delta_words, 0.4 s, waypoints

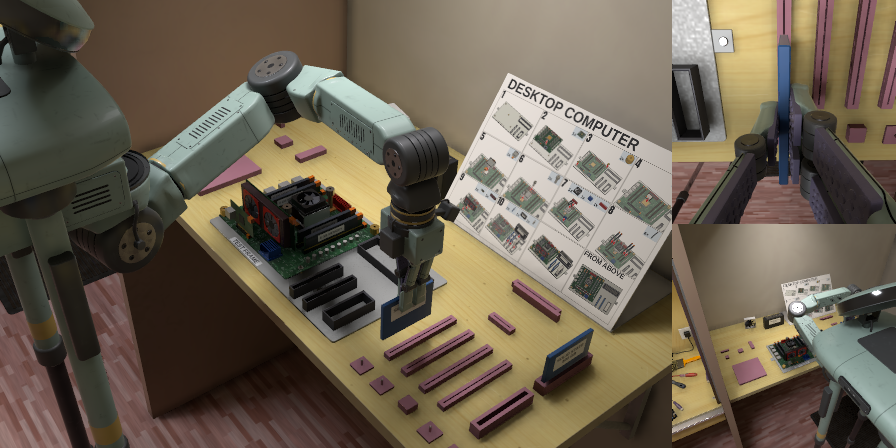R 112 794 890, 2 100 -1, 59 -1 -81, 6. Base. Camera 1761, 0 60 80, 100 0 0

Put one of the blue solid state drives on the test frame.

R left 105 up 6 away 108 tipleft 1 close 5 B500500500
